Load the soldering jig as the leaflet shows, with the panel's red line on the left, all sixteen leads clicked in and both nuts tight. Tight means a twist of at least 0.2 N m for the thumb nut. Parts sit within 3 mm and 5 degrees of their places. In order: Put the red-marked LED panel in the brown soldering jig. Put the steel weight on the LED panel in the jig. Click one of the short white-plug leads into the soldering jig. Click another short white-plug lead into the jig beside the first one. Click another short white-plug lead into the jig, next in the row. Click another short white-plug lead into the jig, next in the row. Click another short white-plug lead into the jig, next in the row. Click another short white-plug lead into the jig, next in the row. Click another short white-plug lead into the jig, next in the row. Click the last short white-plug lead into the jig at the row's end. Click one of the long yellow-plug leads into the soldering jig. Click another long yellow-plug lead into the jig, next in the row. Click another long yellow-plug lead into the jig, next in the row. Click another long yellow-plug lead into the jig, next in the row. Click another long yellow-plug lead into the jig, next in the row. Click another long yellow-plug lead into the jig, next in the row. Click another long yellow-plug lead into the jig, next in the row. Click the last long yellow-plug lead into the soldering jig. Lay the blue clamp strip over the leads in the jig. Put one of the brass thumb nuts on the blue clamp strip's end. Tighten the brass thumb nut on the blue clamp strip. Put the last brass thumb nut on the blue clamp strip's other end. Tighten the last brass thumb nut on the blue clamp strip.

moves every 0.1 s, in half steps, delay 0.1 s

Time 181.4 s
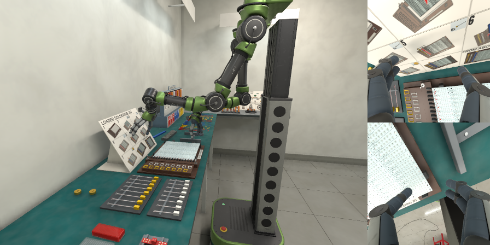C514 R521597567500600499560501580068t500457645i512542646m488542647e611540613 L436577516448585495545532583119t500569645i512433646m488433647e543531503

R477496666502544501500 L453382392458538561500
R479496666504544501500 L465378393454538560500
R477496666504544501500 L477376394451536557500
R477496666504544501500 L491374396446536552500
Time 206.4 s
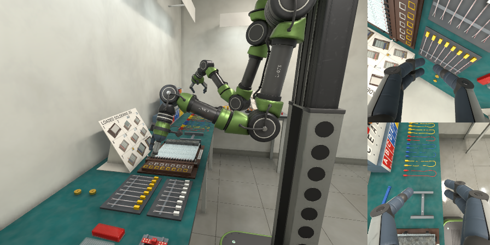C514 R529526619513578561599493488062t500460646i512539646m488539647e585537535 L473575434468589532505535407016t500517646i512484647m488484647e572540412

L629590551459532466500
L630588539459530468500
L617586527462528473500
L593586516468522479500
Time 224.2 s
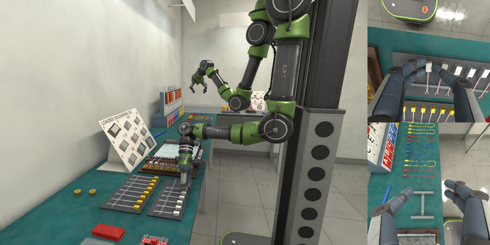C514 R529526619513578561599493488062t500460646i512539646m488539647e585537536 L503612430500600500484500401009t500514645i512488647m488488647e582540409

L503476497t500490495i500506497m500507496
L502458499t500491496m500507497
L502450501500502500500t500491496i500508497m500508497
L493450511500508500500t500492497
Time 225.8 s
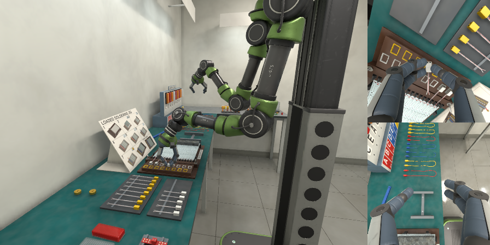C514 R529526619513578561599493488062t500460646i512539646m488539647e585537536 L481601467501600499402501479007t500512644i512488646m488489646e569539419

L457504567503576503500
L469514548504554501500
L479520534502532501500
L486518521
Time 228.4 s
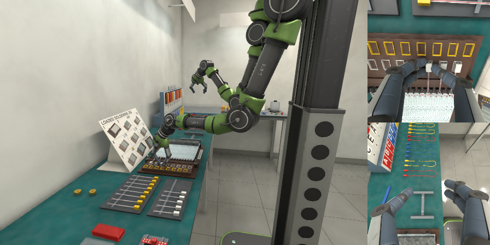C514 R529527619513578561599493488062t500460646i512539646m488539647e585537536 L472608480500600500404500526009t500514645i512487646m488488646e558536426

L517466467500482500500m500497500
L529474446500458500500t500502500i500498500
L540484426500436500500t500502501i500498501
L550494406500416500500
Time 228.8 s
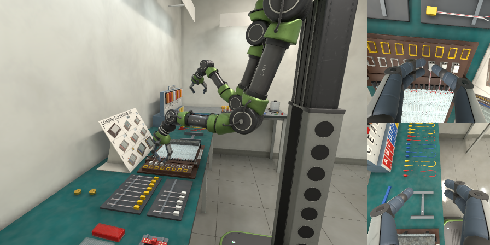C514 R529526619513578561599493488062t500460646i512539646m488539647e585537536 L474602477500600500402500518012t500515645i512486646m488485646e562537423

L558498391500406500500
L562498382500400500500m500499500
L564498376498398499500
L566498377498398499500
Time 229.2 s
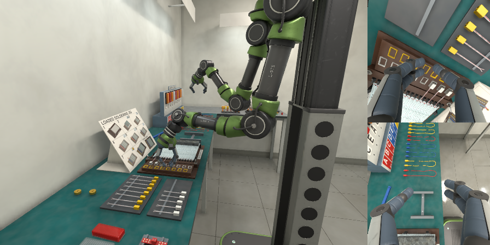C514 R529526619513578561599493488062t500460646i512539646m488539647e585537536 L483602460500600501405500469015t500517645i512484647m488485646e571540416

L566500377498398499500
L565500379498398499500
L562502382498398499500
L554504398499406498500
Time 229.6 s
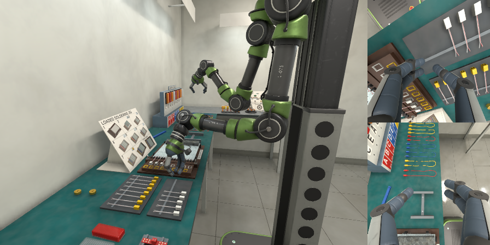C514 R529526619513578561599493488062t500460646i512539646m488539647e585537536 L493602441499600501437501422016t500517645i512484647m488484646e580540410

L545512417499420498500
L532524440499446498500
L523534459
L514530477498488499500
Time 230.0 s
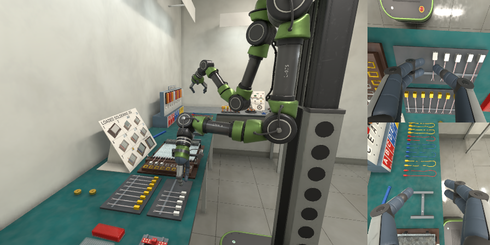C514 R529526619513578561599493488062t500460646i512539646m488539647e585537536 L501603426499600501479501402016t500517646i512484647m488484646e584540408

hold
L503506495
hold
hold
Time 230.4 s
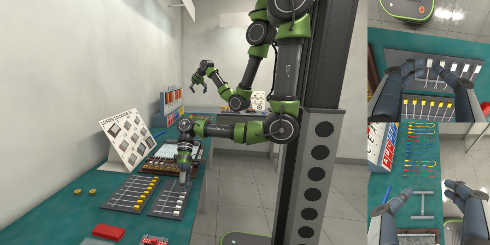C514 R529526619513578561599493488062t500460646i512539646m488539647e585537536 L502607423500600500484500401016t500517646i512484647m488484646e585540408

L501512498
L498522499
L500528500
L500524500
L501518502
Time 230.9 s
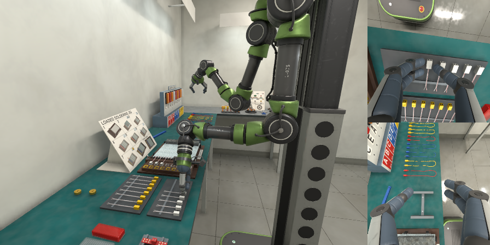C514 R529526619513578561599493488062t500460646i512539646m488539647e585537536 L502610423500600500484500401016t500517646i512484647m488484646e584540408

Lt500496500i500505500m500503500
L501504498t500495500m500504500
L500502492t500495500i500506500m500504500
Lt500499500i500501500m500504500
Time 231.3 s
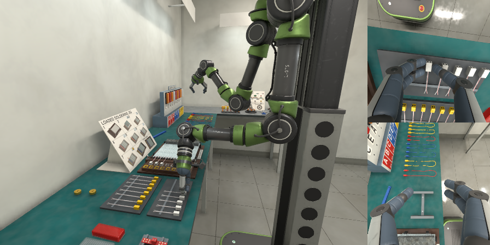C514 R529526619513578561599493488062t500460646i512539646m488539647e585537536 L502612423500600500484500401011t500514646i512487647m488486646e584540408

L502498494t500497498i500503498m500502499
L503488497t500493497i500506497m500504498
L502476499t500489495i500509496m500507497
L502460499
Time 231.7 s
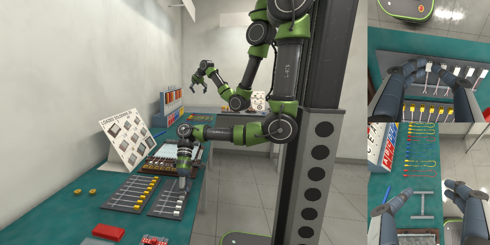C514 R529526619513578561599493488062t500460646i512539646m488539647e585537536 L502612423500600500484500401008t500513645i512488646m488487646e584540408

L499450502500502500500
L496450514500508500500
L490458528500518500500
L483472549500540500500
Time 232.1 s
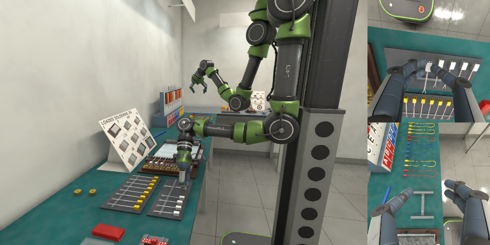C514 R529526619513578561599493488062t500460646i512539646m488539647e585537536 L502605423500600500483500401007t500512645i512488646m488487646e585540408

L474482568500560500500
L467492586500580500500
L461496601500590500500
L458498611500596500500
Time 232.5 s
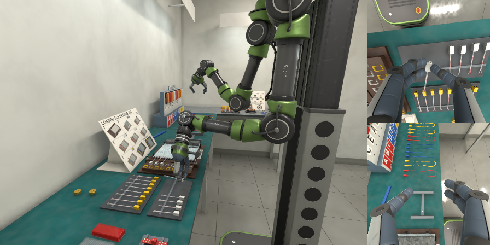C514 R529526619513578561599493488062t500460646i512539646m488539647e585537536 L498601433500600500456500410007t500512645i512488646m488487646e582540409

L455498616502598501500
L457498617502600501500
L455498616502600501500
L457498615502600501500
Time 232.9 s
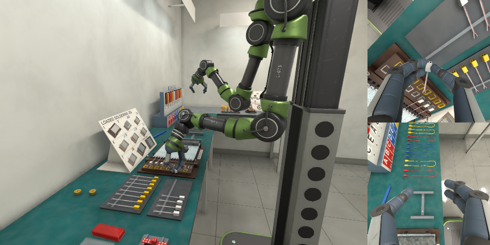C514 R529526619513578561599493488062t500460646i512539646m488539647e585537536 L491601451501600499416500446007t500512645i512488646m488487646e577540412

L458500611502596501500
L462500596504588501500
L469504579504576501500
L477514556504554501500
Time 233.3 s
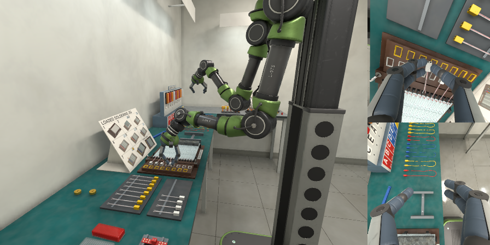C514 R529526619513578561599493488062t500460646i512539646m488539647e585537536 L484601470501600499400501498007t500512645i512488646m488487646e570539418

L485522542504532501500
L491518525
L497510512502506501500
Lt500491497m500508497
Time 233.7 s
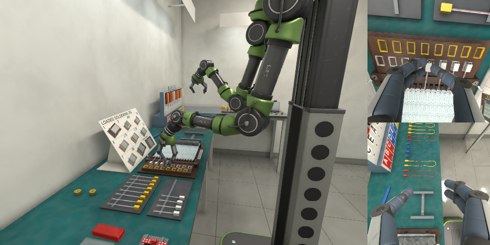C514 R529526619513578561599493488062t500460646i512539646m488539647e585537536 L480604478500600500402500522007t500512645i512488646m488487646e565538422

hold
hold
L499502498502488501500
L496504499500480500500
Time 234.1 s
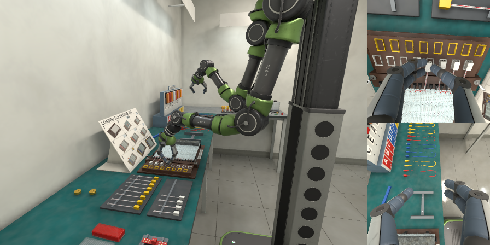C514 R529526619513578561599493488062t500460646i512539646m488539647e585537536 L480605479500600500403500523007t500512645i512488646m488487646e565538422

L496506499500480500500
L498506499
L501510498
L502510499
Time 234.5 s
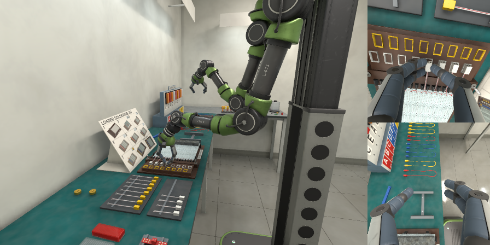C514 R529526619513578561599493488062t500460646i512539646m488539647e585537536 L479606479500600500401500514007t500512645i512488646m488487646e564538423

L502514499
L501514496
L501510498
hold
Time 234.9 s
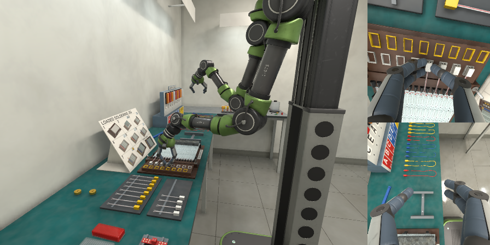C514 R529526619513578561599493488062t500460646i512539646m488539647e585537536 L480608479500600500401500514007t500512645i512488646m488487646e564538423

hold
hold
L501500496t500496499i500504499m500504499
L501494496t500501500i500501500m500501500
L501484496t500502500i500499500m500499500
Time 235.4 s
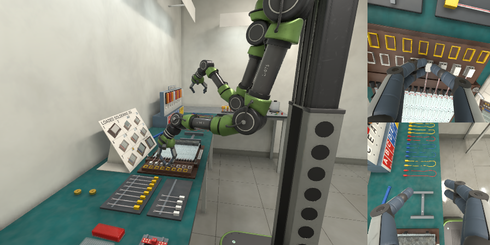C514 R529526619513578561599493488062t500460646i512539646m488539647e585537536 L479608479500600500401500514007t500512645i512488646m488487646e564538423

L502476494t500503500i500497500m500497500
L507468483499494502500
L513468466500484500500t500502500m500499500
L522474442500462500500
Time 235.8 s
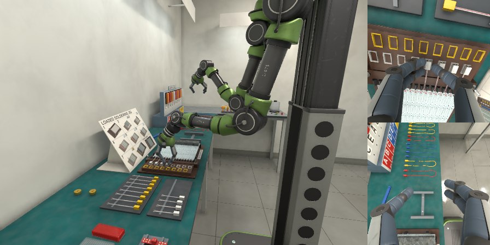C514 R529526619513578561599493488062t500460646i512539646m488539647e585537536 L479605478500600500401500513013t500515645i512486647m488485646e564538423

L527482420500442500500t500501500i500499500
L538492396500424500500t500501500
L542496379500412500500m500499500
L546498367500406500500
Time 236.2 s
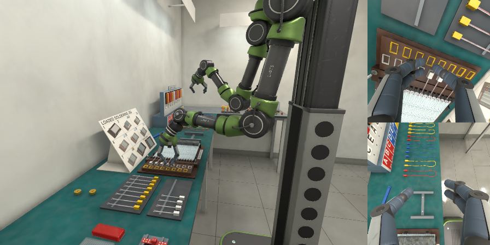C514 R529526619513578561599493488062t500460646i512539646m488539647e585537536 L483602467500600501401500486015t500516645i512485647m488485646e570539418

L547500363498404499500
L547500361498404499500
L547500361498404499500
L548500364498404499500
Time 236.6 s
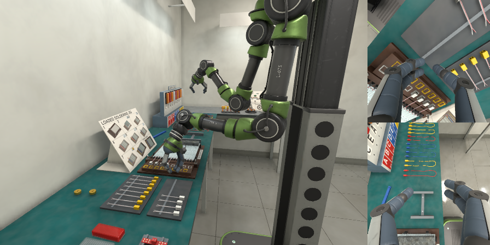C514 R529526619513578561599493488062t500460646i512539646m488539647e585537536 L491602446500600501422500438016t500517645i512484647m488484646e578540411

L547502370498406499500
L540506388498414499500
L532512409499428498500
L523524436499452498500
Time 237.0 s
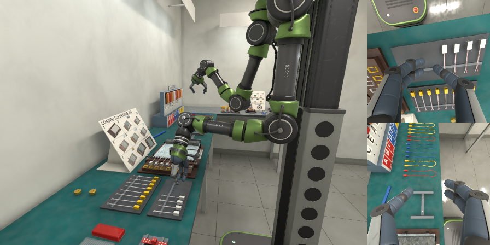C514 R529526619513578561599493488062t500460646i512539646m488539647e585537536 L498602425499600501463501407016t500517645i512484647m488484646e585540408

L516534457
L511530476
hold
hold
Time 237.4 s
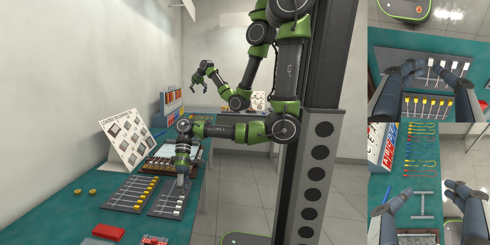C514 R529526619513578561599493488062t500460646i512539646m488539647e585537536 L501606416500600501484501401016t500517645i512484647m488484646e586540408

hold
hold
L498512499
L496522501
L496528501
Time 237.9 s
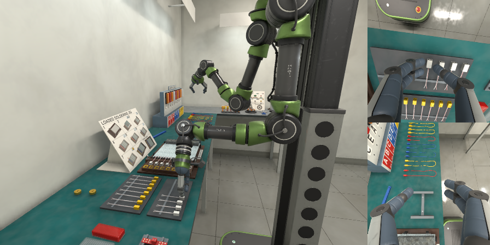C514 R529526619513578561599493488062t500460646i512539646m488539647e585537536 L501607416500600500484500401016t500517645i512484647m488484646e586540408

L498524499
L499516502
L501510502t500496500i500504500m500504500
L501506498t500495500i500505500
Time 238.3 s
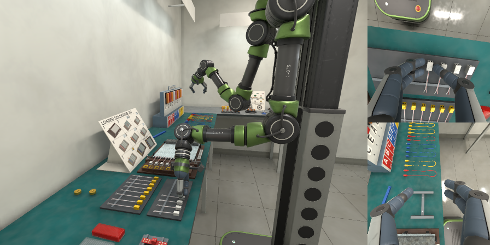C514 R529526619513578561599493488062t500460646i512539646m488539647e585537536 L500612416500600500484500401016t500517645i512484647m488484646e585540408

L500502494t500495500i500505500m500504500
L500500492t500499500i500501500m500502500
L502498494t500497498i500503498m500503499
L501488496500502500500t500493496i500507497m500506497
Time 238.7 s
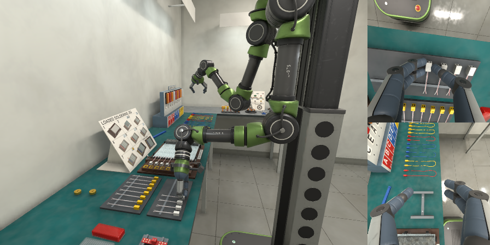C514 R529526619513578561599493488062t500460646i512539646m488539647e585537536 L500612416500600500484500401009t500513646i512487647m488486647e584540409

L502476499t500490495i500509496m500508496
L502460499i500508497m500507497
L502450501t500491497
L498450514500506500500
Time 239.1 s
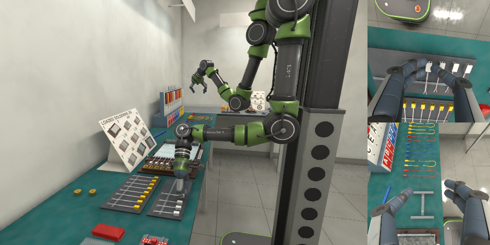C514 R529526619513578561599493488062t500460646i512539646m488539647e585537536 L500609415500600500483500401007t500512644i512488646m488488646e585540408

L494458530500518500500
L490472553500540500500
L486484575500560500500
L483492597500578500500
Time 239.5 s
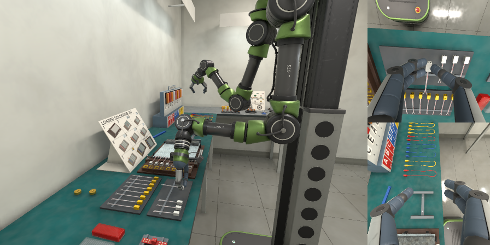C514 R529526619513578561599493488062t500460646i512539646m488539647e585537536 L499602419500600500474500403007t500512645i512488646m488488646e585540408

L478496614502590501500
L475498624502596501500
L474498628502600501500
L476498630502600501500
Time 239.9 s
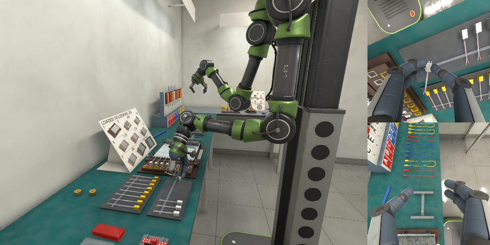C514 R529526619513578561599493488062t500460646i512539646m488539647e585537536 L496601437501600500433500425007t500512645i512488646m488488646e583540408

L476498630502600501500
L474498628502598501500
L475500624504596501500
L478502606504588501500
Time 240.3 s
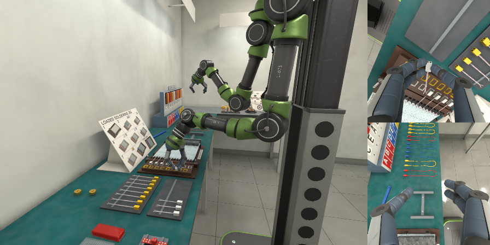C514 R529526619513578561599493488062t500460646i512539646m488539647e585537536 L492601458501600499404501472007t500512645i512488646m488488646e578540412

L483504587503576503500
L487514563501554502500
L492520545502532501500
L495518526
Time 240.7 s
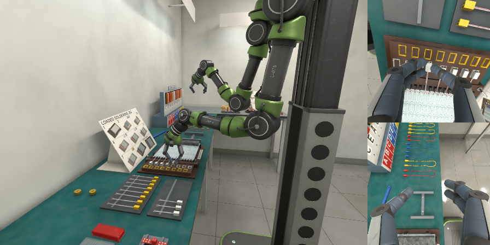C514 R529526619513578561599493488062t500460646i512539646m488539647e585537536 L488602474500600499401500517007t500512645i512488646m488488646e573540416

L499510512
hold
L502500499502500501500
hold
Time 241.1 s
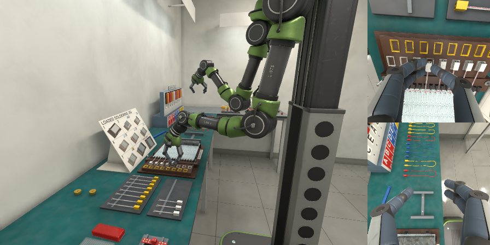C514 R529526619513578561599493488062t500460646i512539646m488539647e585537536 L488605477500600500403500523007t500512645i512488646m488488646e571539418

hold
L498502499500494500500
L496506499500488500500
L496508501
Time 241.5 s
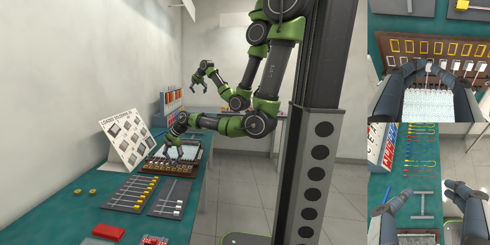C514 R529526619513578561599493488062t500460646i512539646m488539647e585537536 L488605477500600500403500522007t500512645i512488646m488488646e571539418

L498508499
L500508500
L501510498
L501512498
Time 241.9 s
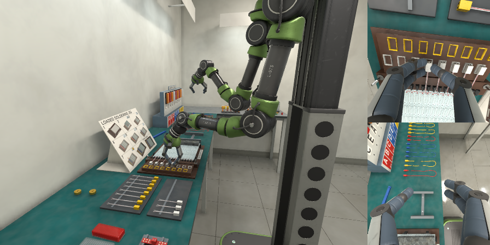C514 R529526619513578561599493488062t500460646i512539646m488539647e585537536 L487606478500600500402500518007t500512645i512488646m488488646e570539419

L501512498
L501510498
hold
hold
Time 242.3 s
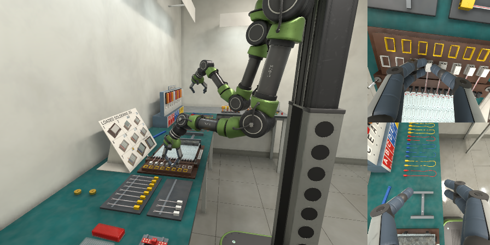C514 R529526619513578561599493488062t500460646i512539646m488539647e585537536 L487608478500600500402500518007t500512645i512488646m488488646e570539419

hold
L503500497t500496499i500504499m500503499
L503494497t500501500i500501500m500501500
L503486497t500502500i500499500m500499500
L502476494500498500500t500502500i500498500m500498500
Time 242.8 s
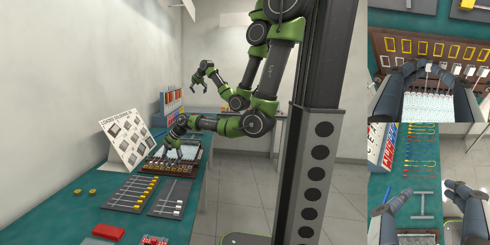C514 R529526619513578561599493488062t500460646i512539646m488539647e585537536 L487608478500600500402500518008t500513645i512488646m488487646e570539419

L505466483500492500500
L507466465500482500500t500501500i500498500
L513474437500462500500t500502500i500498500
L517484411500442500500m500499500
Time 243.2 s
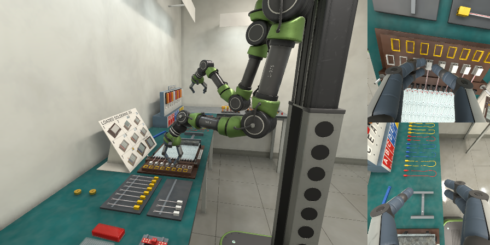C514 R529526619513578561599493488062t500460646i512539646m488539647e585537536 L487604476500600500401500514012t500515645i512486646m488485646e571540418

L522492386500422500500
L525496366500410500500i500499500
L528498356500404500500
L529500351498402501500
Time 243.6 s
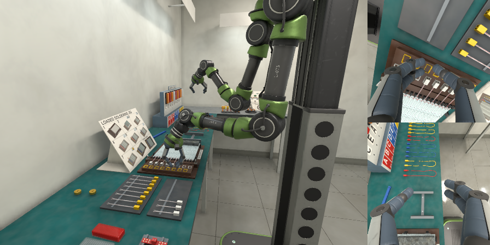C514 R529526619513578561599493488062t500460646i512539646m488539647e585537536 L490602459500600501403501476015t500516645i512485647m488485646e577540412

L529500351498402499500
L530500349498402499500
L527500350498402499500
L528502356498404499500
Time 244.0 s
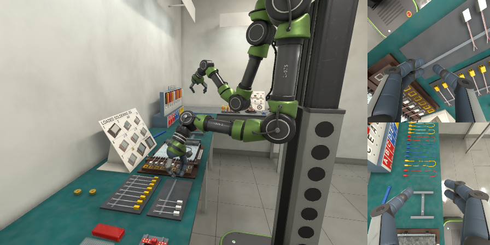C514 R529526619513578561599493488062t500460646i512539646m488539647e585537536 L495602435500600501430501429015t500517645i512484647m488485646e584540408

L525506376496414499500
L520512402496426499500
L514524431498450499500
L508532453
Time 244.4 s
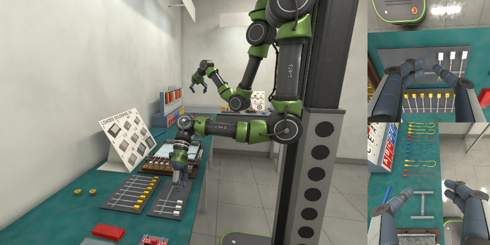C514 R529526619513578561599493488062t500460646i512539646m488539647e585537536 L499602414499600501472501404015t500517645i512484647m488485646e587540408

L505528472
hold
hold
hold
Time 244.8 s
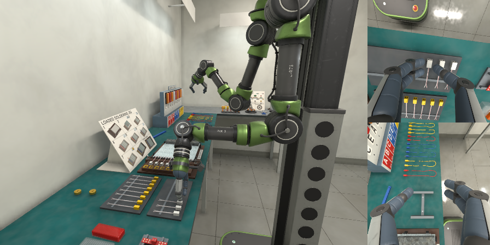C514 R529526619513578561599493488062t500460646i512539646m488539647e585537536 L499607408499600501484501401015t500517645i512484647m488485646e587540408

hold
L498512501
L495522503
L495528503
L498524501
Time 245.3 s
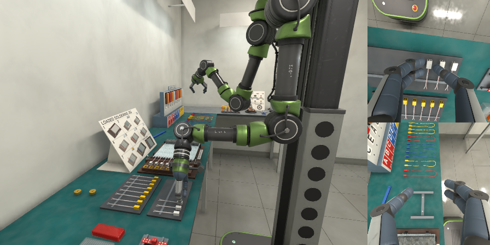C514 R529526619513578561599493488062t500460646i512539646m488539647e585537536 L499609408500600500484500401015t500517645i512484647m488485646e586540409

L501518502
L501510502t500497500i500504500m500503500
L501504498500500500500t500496500i500505500
L500502494i500505500m500504500
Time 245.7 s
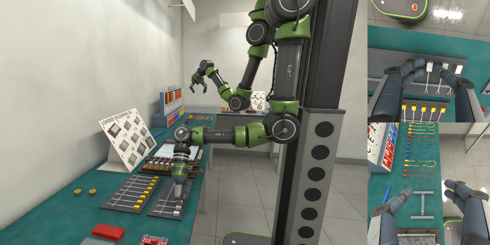C514 R529526619513578561599493488062t500460646i512539646m488539647e585537536 L499612409500600500484500401014t500516645i512485647m488485646e585540409

L500500492t500496500i500504500m500504500
L502498494t500499499i500502499m500501500
L501488496t500495498i500505498m500503499
L502476499t500491495i500508496m500506497
